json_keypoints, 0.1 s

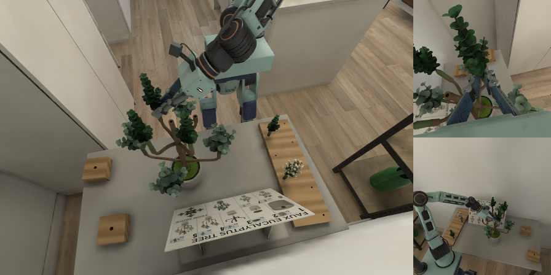R 375 -338 407, 1 -78 -62, -100 -1 0, 12. Base. Camera 756 -263 843, -51 8 -86, 21 98 -3
{"arm": {"points": [373.8, -244.2, 482.3, 390.5, -337.7, 407.3, 358.9, -338.1, 407.4]}, "base": [0.0, 0.0, 0.000]}

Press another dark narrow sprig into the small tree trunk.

{"arm": {"points": [373.8, -244.1, 481.2, 400.1, -337.6, 406.2, 349.3, -338.3, 406.4]}, "base": [-0.2, 0.1, 0.000]}
